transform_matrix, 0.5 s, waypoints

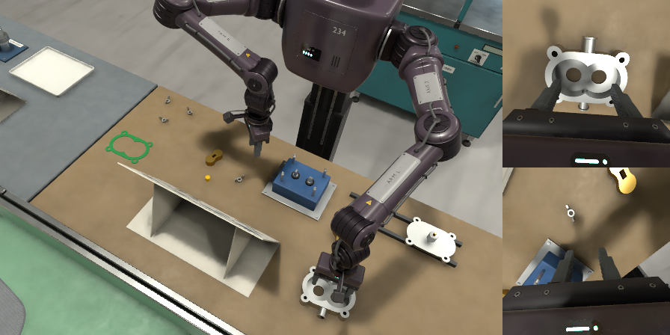R 340 -89 120, 0 0 -100, -70 -72 -1, 38. L 608 297 60, 0 0 -100, 14 -99 0, 78. Base. Camera 1107 270 1088, -56 -27 -78, -49 87 5
right matrix: 0.718 -0.696 0.004 0.340 -0.696 -0.718 0.005 -0.089 -0.001 -0.006 -1.000 0.120; gripper: 0.038
left matrix: 0.990 0.139 -0.004 0.608 0.139 -0.990 0.003 0.297 -0.003 -0.004 -1.000 0.060; gripper: 0.078
base: 0.000 0.000 0.000

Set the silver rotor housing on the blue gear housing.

right matrix: 0.718 -0.696 0.002 0.346 -0.696 -0.718 0.001 -0.180 0.001 -0.002 -1.000 0.092; gripper: 0.039
left matrix: 0.990 0.138 -0.004 0.608 0.138 -0.990 0.003 0.297 -0.003 -0.004 -1.000 0.060
